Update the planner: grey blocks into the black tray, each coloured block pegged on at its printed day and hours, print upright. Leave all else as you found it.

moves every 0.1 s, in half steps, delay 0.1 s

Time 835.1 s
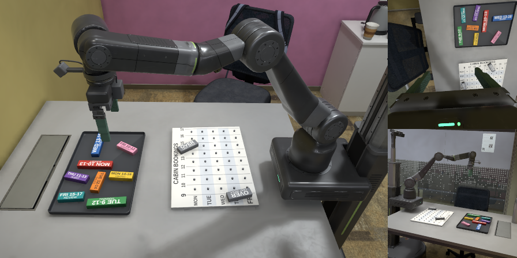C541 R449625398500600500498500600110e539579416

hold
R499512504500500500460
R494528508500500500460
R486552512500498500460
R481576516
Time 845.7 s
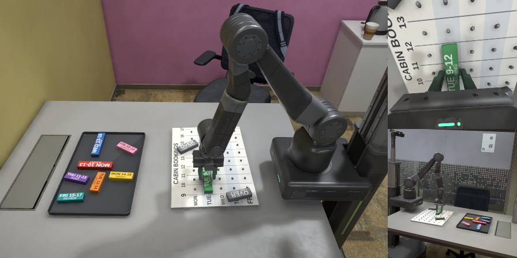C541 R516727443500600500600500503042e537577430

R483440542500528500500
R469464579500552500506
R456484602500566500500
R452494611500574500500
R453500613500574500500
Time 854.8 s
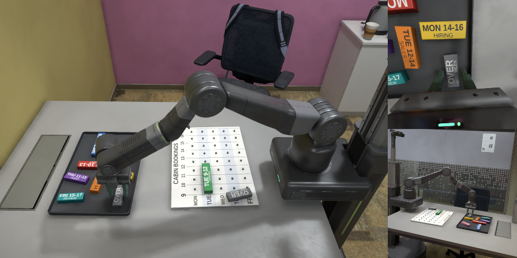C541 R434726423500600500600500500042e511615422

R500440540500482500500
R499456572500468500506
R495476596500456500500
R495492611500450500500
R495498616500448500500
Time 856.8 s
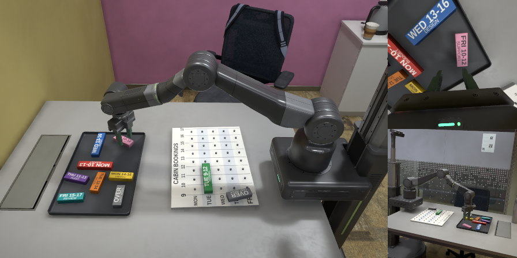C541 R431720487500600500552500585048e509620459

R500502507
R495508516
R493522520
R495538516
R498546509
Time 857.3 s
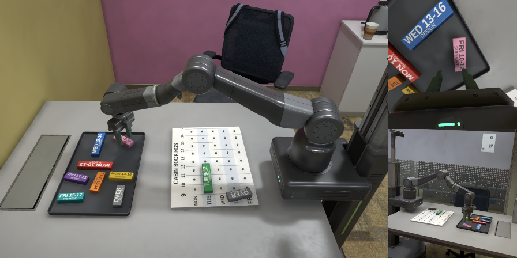C541 R429725491500600499552500585048e507626461

R500540503502502501500
R501528498
R502524497500500500473
R504526498
R504528498
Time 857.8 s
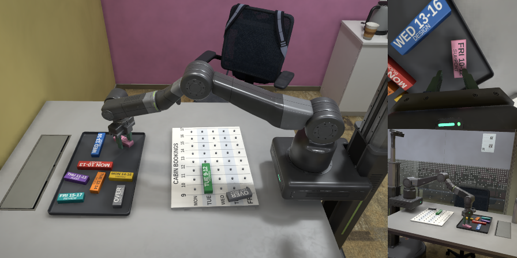C541 R429729492500600502553499585048e506630461

hold
hold
hold
hold
hold
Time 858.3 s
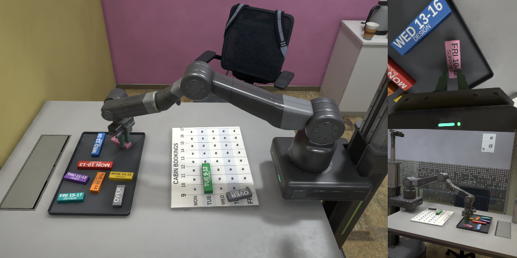C541 R428729492500600502553499585021e506630461

hold
R504514498
R501502498497500500527
R501498498
hold
hold
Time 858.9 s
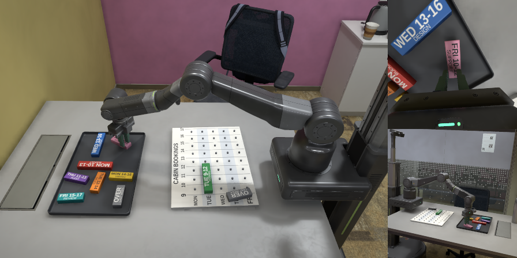C541 R428729492500600501553499585021e506630461

hold
hold
R503496500
R503486500
R501472498
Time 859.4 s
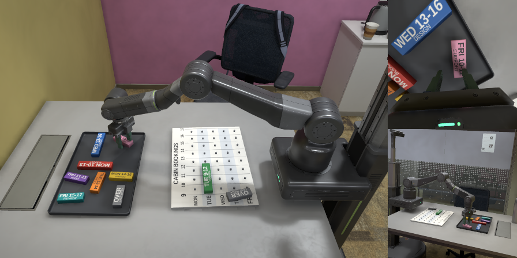C541 R428729492500600500553500585048e506628461

R501452498
R502442497
R504462498
R504490498
R503506500
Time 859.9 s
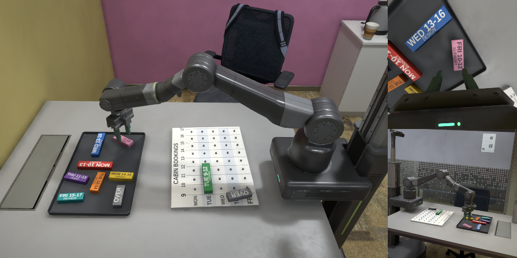C541 R429718492500600500553500585048e508622461

R503506500
R503504500
hold
hold
R501498498
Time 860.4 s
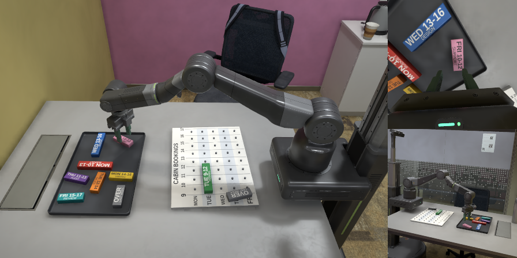C541 R429720492500600500553500585048e508623461

hold
hold
hold
R502498497
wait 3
R494500511
R488500523
R486500532
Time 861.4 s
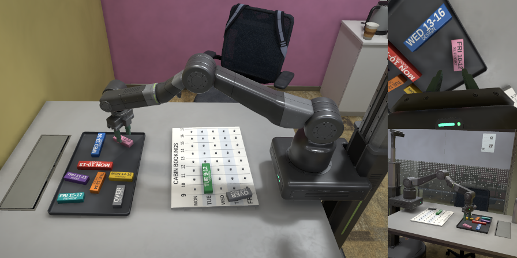C541 R428720493500600500553500585048e507626462

R485498534
R488498526
R494500515
R499498504
hold
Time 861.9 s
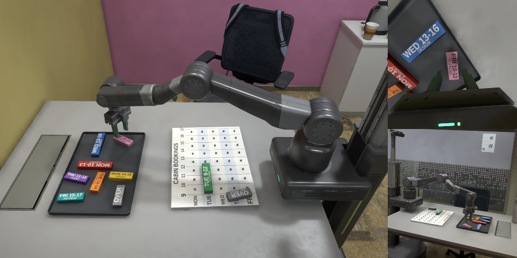C541 R424720500500600500553500585048e506633465

hold
hold
R503510500
R503522500
R504534498
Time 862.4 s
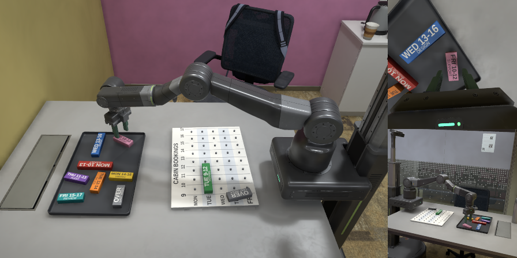C541 R424723500500600500553500585048e506634465

R504540498
R504538498
R501530498
R501518498
R501510498500500500473
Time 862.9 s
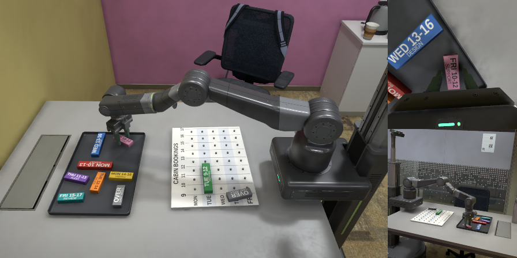C541 R425732500500600500553500585048e505640465

R501502498
R503500500
hold
hold
R501498498
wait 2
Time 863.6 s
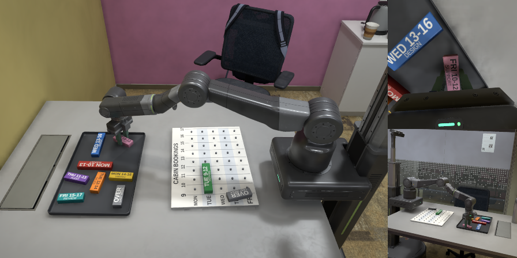C541 R425733500500600500553500585031e505641465

hold
R503484500
R503468500
R504446498
R512432494500496500500
R535430486500484500500
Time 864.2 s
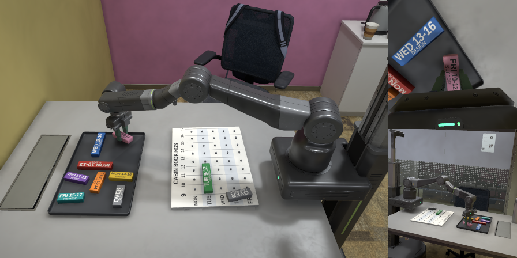C541 R425723500500600500552500586031e506632465

R564440475500470500500
R589462464500458500500
R604486458500450500500
R614498455500448497500
R616500455500446497500
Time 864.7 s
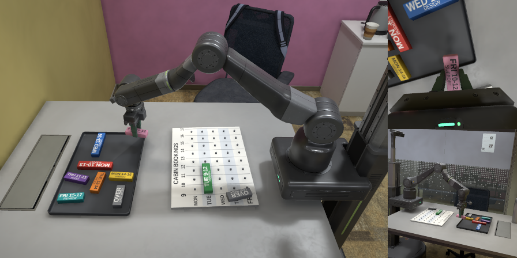C541 R449714490499600500514500599031e518601460

R618500456498446499500
R618498456500446500500
R616498455501446498500
R616500455500446497500
R615500456500444497500
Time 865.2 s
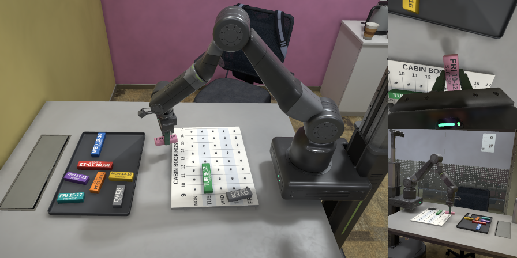C541 R481714478500600500462500593031e532582454

R615498456500444500500
R615498456500446500500
R615500456500446500500
R614500455500446497500
R614500455500446497500
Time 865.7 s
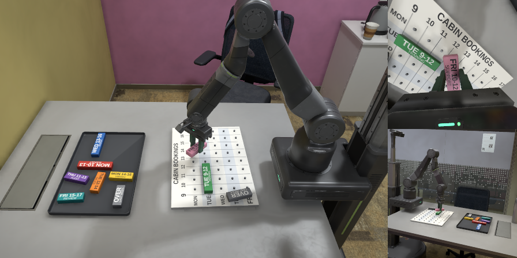C541 R513715466500600500421500561031e544571447

R615500456500446500500
R615498456500446500500
R612498457500446500500
R608502459498448499500
R592516464498456499500
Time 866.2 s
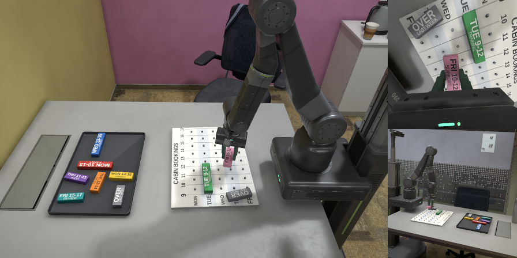C541 R544715454499600500401499513031e551565438

R570532473500468500500
R541540486500482500500
R516540495500492500500
R504530498
R501516498
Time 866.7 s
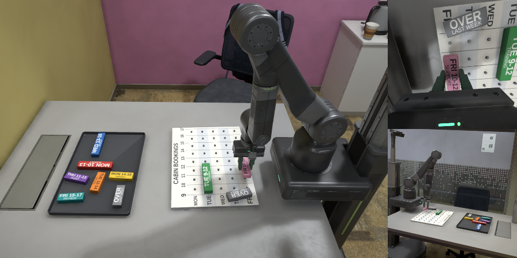C541 R554724450500600500400500496031e537577430

hold
R502500501
hold
hold
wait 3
R500500503
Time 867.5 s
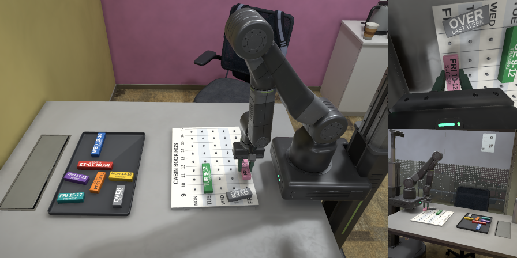C541 R554725450499600500400499497031e536578430

hold
hold
hold
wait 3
R502502501
R502506501
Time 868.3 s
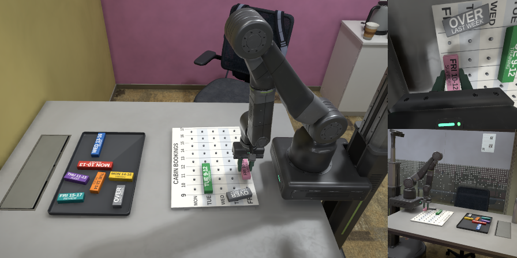C541 R554725450499600500400499497031e536578431

R500508503
R502508501
R502510501
R502510501
R502510501
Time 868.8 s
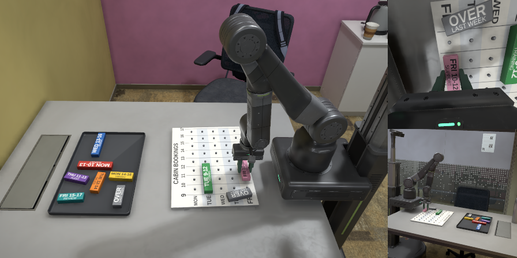C541 R554728450500600500400500497031e532582430

R503510500
R501510498
R500510500
R500510500
hold
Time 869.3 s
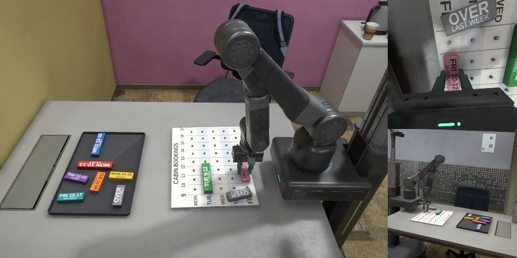C541 R554730450499600500400499497031e529585430

hold
R500502500
R500500500500500500511
hold
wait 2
R503496500
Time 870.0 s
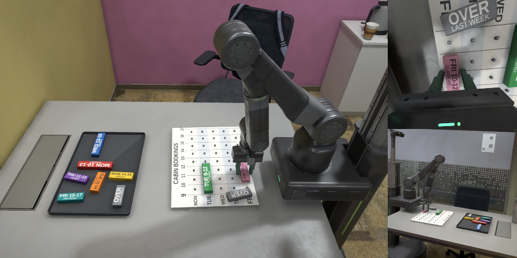C541 R553730450500600500400500497042e529585430

R503486500
R503472500
R501452498500502500500
R499438494500508500500
R495446476500532500500
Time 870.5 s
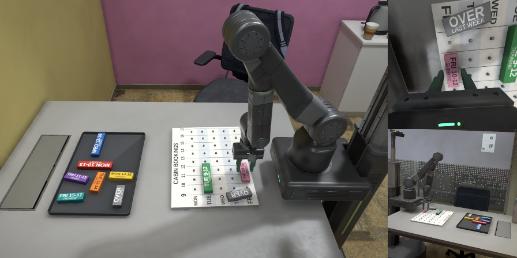C541 R553722450499600500400499498042e543572431

R490464460500558500506
R484482448501574498500
R483494442500582500500
R483500440500584500500
R481500441500584500500
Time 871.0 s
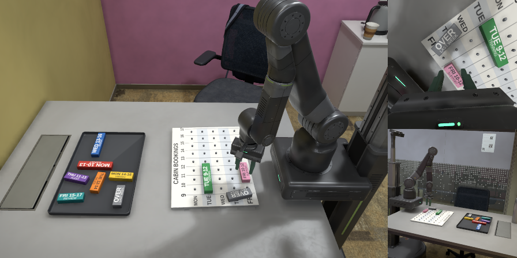C541 R550716437500600500417500556048e555566420

R483500445500582500500
R485500449499576502500
R490502460499560502500
R492504471497542500500
R496506485498524499500
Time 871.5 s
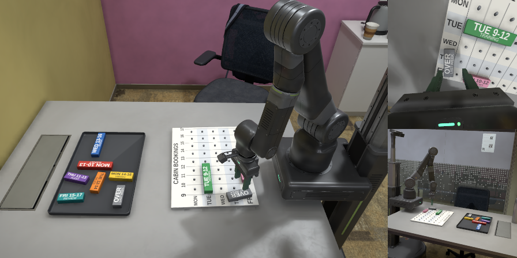C541 R546716424500600500470499595048e558567412

R499508494
hold
hold
hold
hold
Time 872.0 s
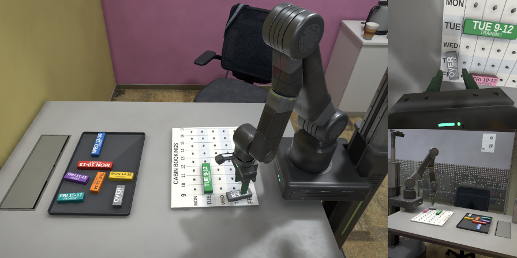C541 R545717422500600500477500597048e557568410

R500510503500498500500
R502522504
R502532501500498500500
R502538501
R502536501499498502500
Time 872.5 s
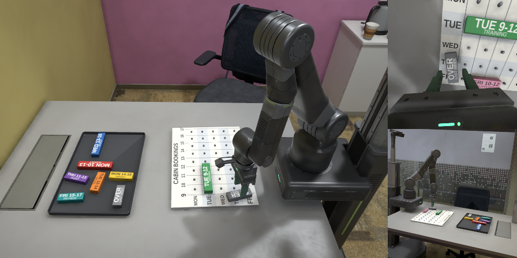C541 R545724423500600500475500597048e549574406

R502528501
R502518501500500500500
R500510500500500500473
hold
R502502501
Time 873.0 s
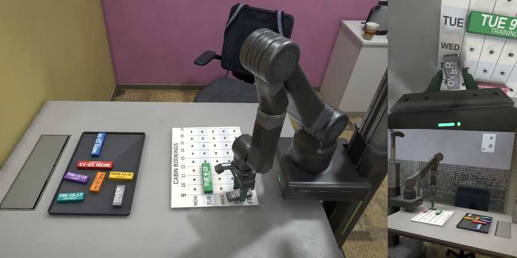C541 R545729422500600500475500597048e544580403

hold
hold
hold
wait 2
R502486501
R502468501
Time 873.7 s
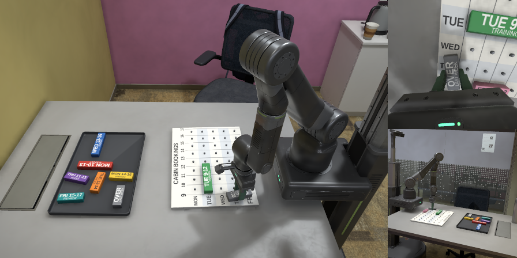C541 R545729423500600500475500597031e545579403

R498448503
R488436509
R458446523500504500500
R425466537500506500500
R404484545500506500500
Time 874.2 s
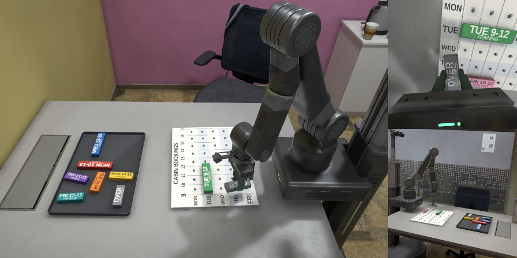C541 R539715426500600499476500597031e555566418

R395496551502508501500
R391500553502508501500
R392500551500506500500
R392500551500506500500
R392500551502508501500
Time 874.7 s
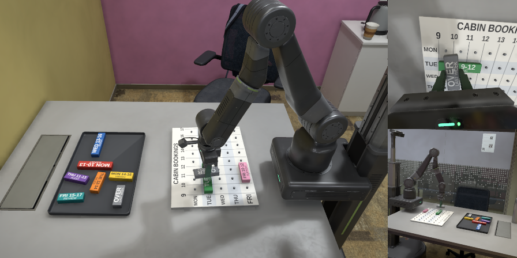C541 R509714440500600499483501598031e543572431

R392498551502508501500
R392498551502508501500
R392498551502508501500
R395498551500508503500
R395498551499506502500
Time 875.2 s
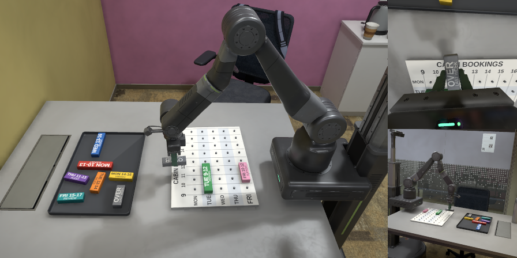C541 R478714454500600500490500600031e530583441

R393498550500506500500
R392500551502508501500
R392500551500508503500
R394498548500508503500
R398500546502506501500
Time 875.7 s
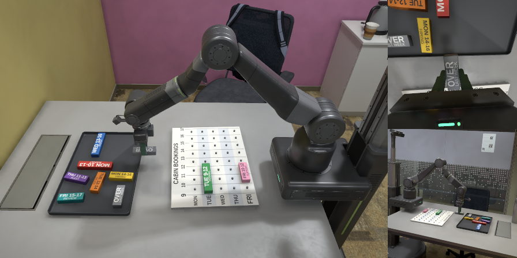C541 R448714468500600500497500600031e517601449

R412510541500506500500
R429524535499506502500
R458534519
R485538506
R497526500
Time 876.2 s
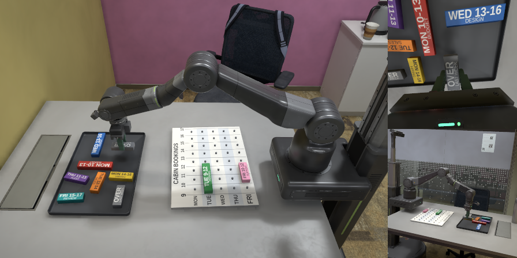C541 R429721477501600500502500600031e508620453

R500514500
hold
hold
hold
hold
hold
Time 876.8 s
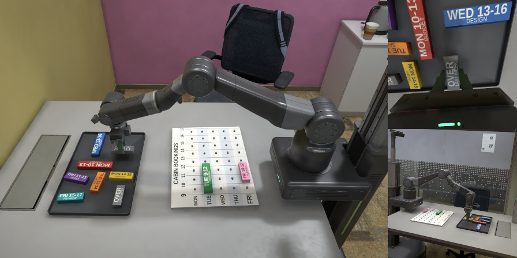C541 R429724477500600500501500600031e507621453

hold
R504496498
hold
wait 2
R500508500
R500516500
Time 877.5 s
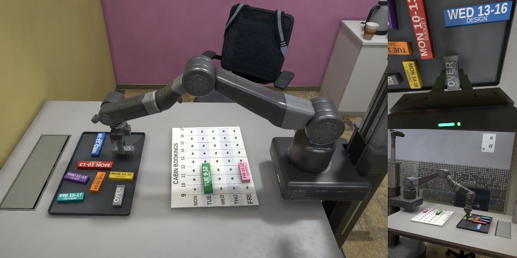C541 R429724477500600500501500600031e507622453

R500524500
R501526498
R501524498
R501516498
R501510498
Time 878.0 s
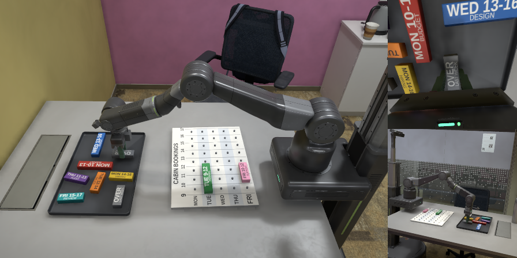C541 R429731477500600500501500600031e506626453

hold
hold
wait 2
R500500500500500500511
hold
hold
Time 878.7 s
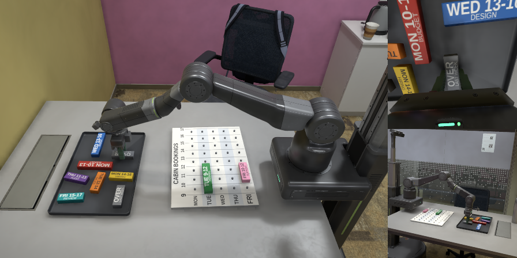C541 R428732477500600500502500600031e506627453

hold
hold
R503498500
R503494500
R501484498
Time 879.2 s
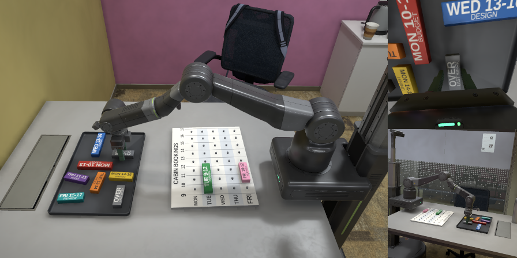C541 R429732477500600500502500600042e506627453

R501472498
R503456500
R503444500
R501444498
R503454500
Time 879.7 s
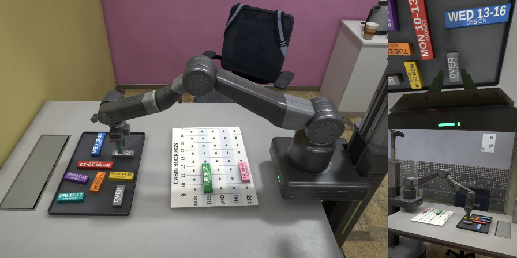C541 R429720477500600500502500600042e508619453

R503470500
R502484501
hold
hold
hold
B504500500
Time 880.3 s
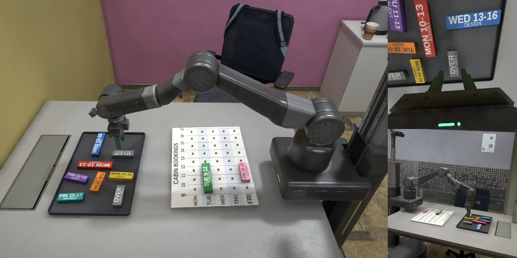C541 R429716477500600500502500600042e509617453

B517500500
B532500500
B542500500
B542500500
B532500500
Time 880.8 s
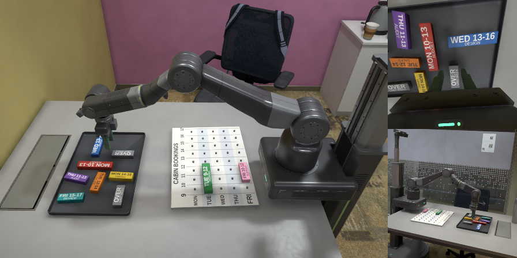C541 R411717477500600500502500600042e492618453

B515500500
hold
hold
R501500498
hold
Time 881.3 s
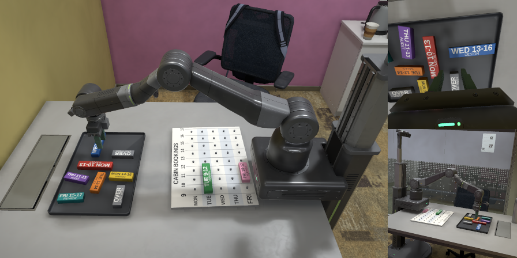C541 R409716477500600500502500600042e489617453

hold
hold
hold
R498502489500500500506
R492504474
R485508456500502500500
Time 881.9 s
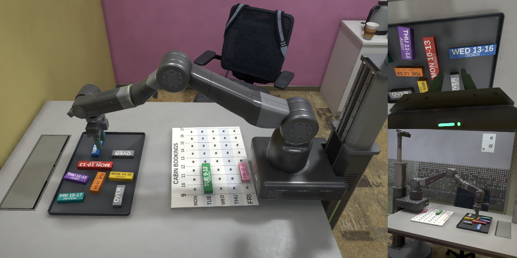C541 R408717476500600500502500600042e488618451

R482510444
R483512445500502500500
R485510454
R492506471
R498502486
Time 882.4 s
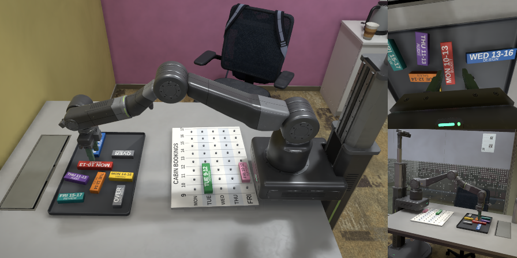C541 R403720463500600500503500600048e486624445

R501498496
hold
hold
R503510500
R504522498500502500500
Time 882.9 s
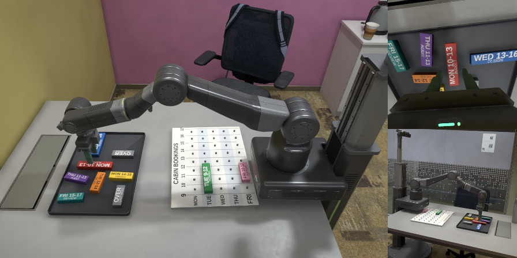C541 R402721461500600500503500600048e486624444

R504536498
R501542498
R501540498
R503530500
R503518500
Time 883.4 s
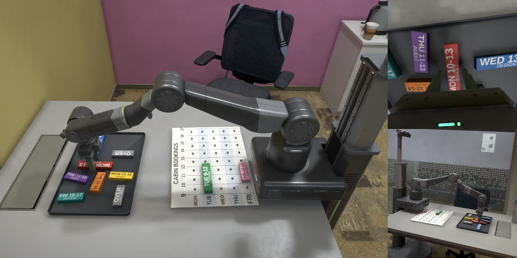C541 R403731461501600500504500600048e484630444

R502510501502500501473
hold
R503500500
hold
hold
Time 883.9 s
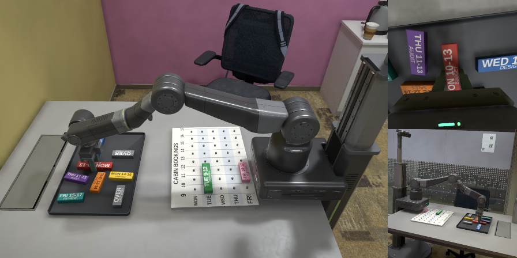C541 R403733461500600500504500600031e484631444

R500500500
hold
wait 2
R503486500
R503468500
R504444501
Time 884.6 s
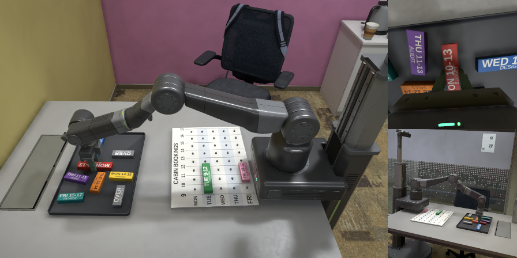C541 R403731461500600500504500600031e484629444

R513430500498504499500
R540428497498518499500
R571442495500530500500
R600464493500540500500
R618486493500548500500
